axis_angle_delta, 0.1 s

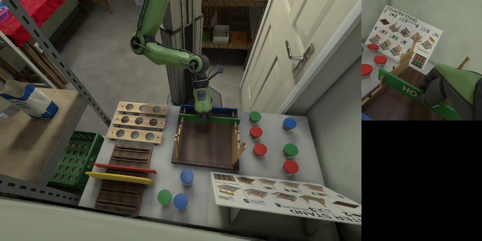R 435 -367 107, 21 6 -98, 66 -75 10, 0, tips 16 41 124, 22 56 125, 4 55 125, -11 42 56. Base. Camera 666 -700 741, -41 32 -85, 69 73 -6

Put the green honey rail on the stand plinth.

position: -0.2 -0.2 -0.3; rotation: 0.03 0.88 -0.48 0.6; thumb: 0.0 -0.1 0.0; index: 0.1 0.1 0.0; middle: 0.1 0.0 0.0; ring: 0.0 -0.1 0.0
base: 0.0 0.0 0.0
